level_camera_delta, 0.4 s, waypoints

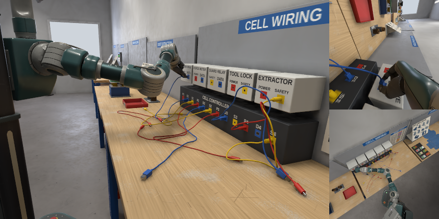R 115 128 1264, 71 65 27, -35 -1 94, 2, tips 15 35 124, 16 59 126, 6 45 63, -11 43 56, -22 42 51. Base. Camera 339, 0 25 97, 100 -1 0

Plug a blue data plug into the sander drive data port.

R510501501500500500498t503531487i506470485m500500500r500500500l501499502 B500499500
